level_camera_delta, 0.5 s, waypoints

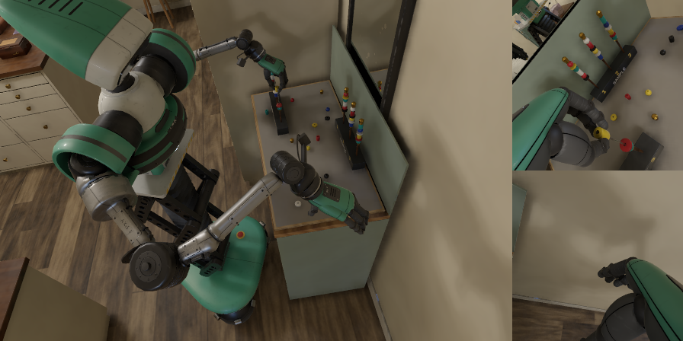R 92 707 392, 0 100 0, 97 0 -23, 96, tips 15 -12 123, 21 106 124, 4 106 125, -13 107 122, -28 104 102. L -38 824 1050, 1 100 -1, -95 2 32, 7, tips 15 -37 124, 24 -60 125, 7 -57 126, -10 -43 56, -22 -42 50. Base. Camera 1865, -11 78 61, 99 14 0

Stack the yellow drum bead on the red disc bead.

R500500500 L500529500500500500493t500490497i499505499m500505498r499500500l500500500 B500500500
